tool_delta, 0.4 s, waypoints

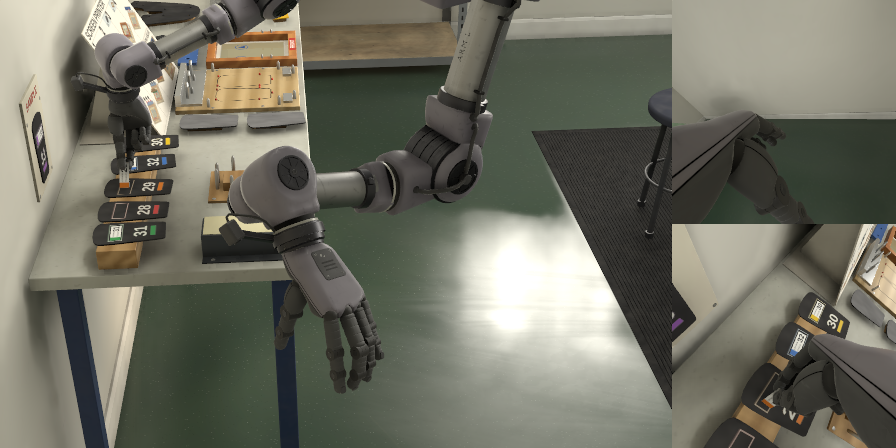R -439 946 1817, 2 85 -53, -2 53 85, 0, tips 15 41 125, 21 54 125, 5 53 126, -12 41 60, -27 39 54. L -38 782 979, -12 98 -17, -70 4 72, 96, tips 15 12 123, 26 -105 124, 5 -106 125, -16 -106 122, -40 -102 103. Base. Camera 1040, -1 52 86, 100 1 0

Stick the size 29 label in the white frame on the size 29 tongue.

R501511516489501492500t501505499i500498499m500499499r500500500l500500500 L500500500 B500500500
